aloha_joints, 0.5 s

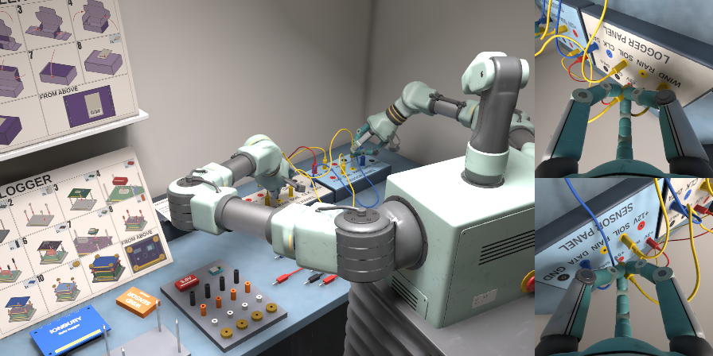R joints 81 37 -81 56 125 -66 -25, 720 -232 107, 40 51 -76, 46 61 65, 4, tips 0 -6 144, 12 4 145, -11 3 145. L joints 81 33 -89 93 77 -53 47, 652 55 103, 53 -47 -71, -60 39 -70, 5, tips 0 8 143, 12 -5 144, -11 -3 144. Torso joints 367. Base. Camera -603 701 910, 78 -38 -49, -44 -90 0
[1.417, 0.579, -1.548, 1.628, 1.350, -0.918, 0.821, 0.04, 0.000, 0.008, 0.143, 0.012, -0.005, 0.144, -0.011, -0.003, 0.144, 1.415, 0.641, -1.406, 0.971, 2.189, -1.159, -0.429, 0.03, 0.000, -0.006, 0.144, 0.012, 0.004, 0.145, -0.011, 0.003, 0.145, 0.367, 0.000, 0.000, 0.000]

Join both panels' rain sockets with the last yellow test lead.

[1.373, 0.571, -1.553, 1.611, 1.295, -0.892, 0.817, 0.00, 0.000, 0.004, 0.141, -0.001, 0.001, 0.138, 0.003, 0.002, 0.137, 1.383, 0.642, -1.421, 0.964, 2.188, -1.104, -0.478, 0.00, 0.000, 0.001, 0.140, -0.004, -0.002, 0.136, 0.005, -0.003, 0.137, 0.368, 0.000, 0.000, 0.000]
